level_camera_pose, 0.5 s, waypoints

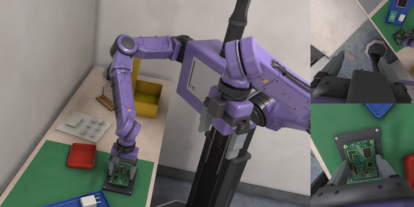R 8 887 938, -1 100 0, -99 -1 14, 71. L 218 443 617, 0 100 0, -50 0 87, 94. Base. Camera 918, 8 51 86, 99 -15 0
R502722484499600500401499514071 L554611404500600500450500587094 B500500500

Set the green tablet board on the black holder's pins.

R502722484499600500401499514082
